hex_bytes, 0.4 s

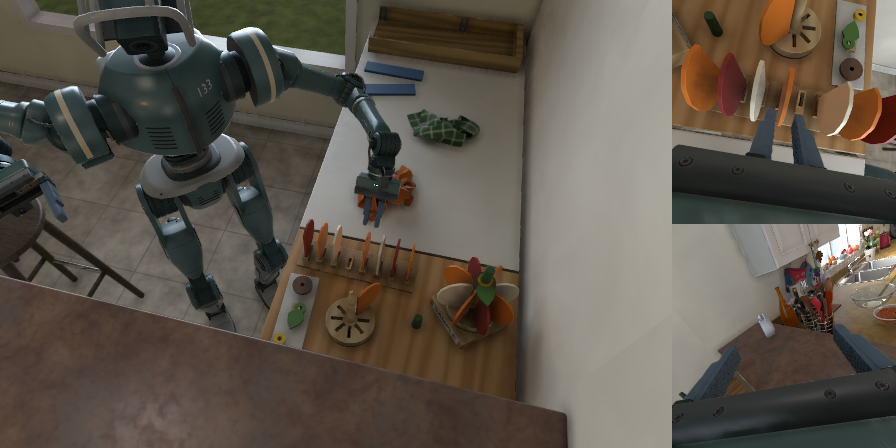R -486 601 409, 58 9 -81, -81 15 -56, 110. L 90 1015 732, -15 83 -54, -96 0 27, 20. Base. Camera 1967, 0 81 58, 100 0 0

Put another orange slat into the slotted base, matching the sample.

800800800800800800000806812A138087E37E5D19800800800
